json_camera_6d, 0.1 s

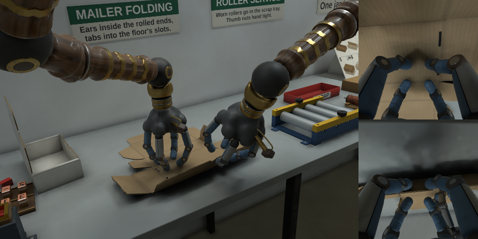R 128 95 847, -27 66 71, -91 -41 3, 43, tips 0 -31 179, 32 1 179, 0 31 179, -31 0 179. L -30 129 912, 10 93 35, -28 37 -89, 52, tips 0 32 179, 31 0 179, -2 -39 181, -38 -4 181. Base. Camera 1283, -8 -92 -38
{"right": {"position": [0.128, 0.095, 0.847], "rotation": [-0.310, 0.635, -0.707, -0.912, -0.409, 0.032], "gripper": 0.043, "thumb": [0.000, -0.031, 0.179], "index": [0.032, 0.001, 0.179], "middle": [0.000, 0.031, 0.179], "ring": [-0.031, 0.000, 0.179]}, "left": {"position": [-0.030, 0.129, 0.912], "rotation": [0.953, 0.009, -0.301, -0.283, 0.369, -0.885], "gripper": 0.052, "thumb": [0.000, 0.032, 0.179], "index": [0.031, 0.000, 0.179], "middle": [-0.002, -0.039, 0.181], "ring": [-0.038, -0.004, 0.181]}, "base": [0.000, 0.000, 0.000]}

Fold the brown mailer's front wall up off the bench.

{"right": {"position": [0.120, 0.091, 0.860], "rotation": [-0.310, 0.594, -0.742, -0.921, -0.382, 0.079], "gripper": 0.043, "thumb": [0.000, -0.031, 0.179], "index": [0.029, 0.005, 0.178], "middle": [0.000, 0.030, 0.179], "ring": [-0.031, 0.000, 0.179]}, "left": {"position": [-0.027, 0.154, 0.911], "rotation": [0.949, -0.007, -0.314, -0.291, 0.356, -0.888], "gripper": 0.048, "thumb": [0.000, 0.034, 0.180], "index": [0.031, 0.000, 0.179], "middle": [0.002, -0.033, 0.180], "ring": [-0.035, -0.001, 0.180]}, "base": [0.000, 0.000, 0.000]}
